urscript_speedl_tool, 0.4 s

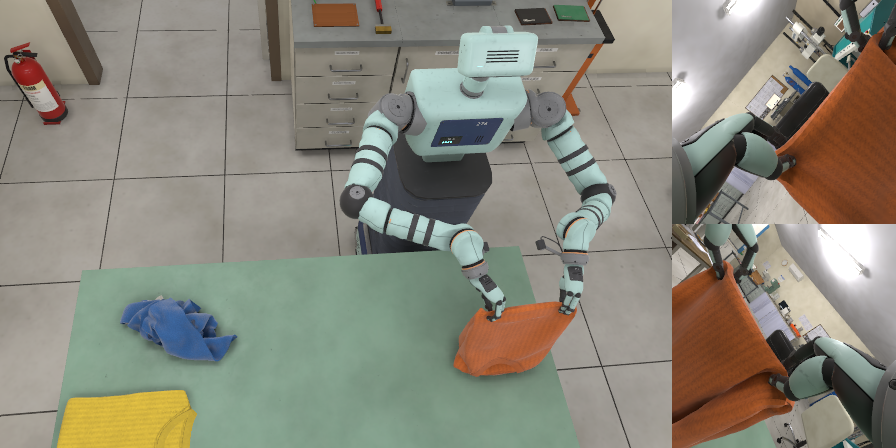R 462 1165 409, 13 90 -42, 52 -43 -74, 0, tips 19 37 102, 17 51 106, 2 46 104. L 655 1164 429, 0 88 -48, 9 47 88, 1, tips 12 -35 103, 19 -47 105, 9 -50 106. Base. Camera 2289, 5 87 49, 100 -6 0

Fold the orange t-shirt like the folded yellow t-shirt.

speedl(in_tool([0.045, -0.094, 0.020, -0.04, 0.01, 0.08]), a=5) # right
rq_move(255) # right
set_thumb([0.000, 0.000, 0.000]) # right
set_index([0.000, 0.000, 0.000]) # right
set_middle([0.000, 0.000, 0.000]) # right
speedl(in_tool([0.016, 0.102, 0.017, 0.03, -0.02, -0.03]), a=5) # left
rq_move(255) # left
set_thumb([0.000, 0.000, 0.000]) # left
set_index([0.000, 0.000, 0.000]) # left
set_middle([0.000, 0.000, 0.000]) # left
set_base([0.000, 0.000, 0.000])
